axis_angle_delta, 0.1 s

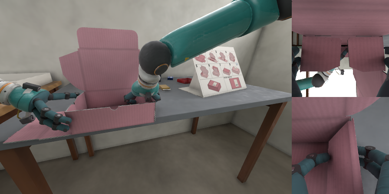R 584 -118 25, 68 -1 -74, -2 -100 0, 41, tips 0 -29 131, 12 29 133, -12 29 134. L 544 101 46, 1 -92 -40, 100 -1 5, 126, tips 0 94 132, 12 -86 138, -12 -85 138. Base. Camera 189 -26 202, 90 -26 -36, -28 -96 0

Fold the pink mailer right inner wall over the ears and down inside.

right position: 0.0 0.0 0.0; rotation: -0.25 -0.21 0.95 0.1; gripper: 2.8; thumb: 0.0 0.7 -0.5; index: 0.0 -0.6 -0.5; middle: 0.0 -0.6 -0.5
left position: 0.0 0.0 0.0; rotation: 0.07 0.67 -0.73 0.2; thumb: 0.0 0.1 0.0; index: 0.0 0.0 0.0; middle: 0.0 0.1 0.1
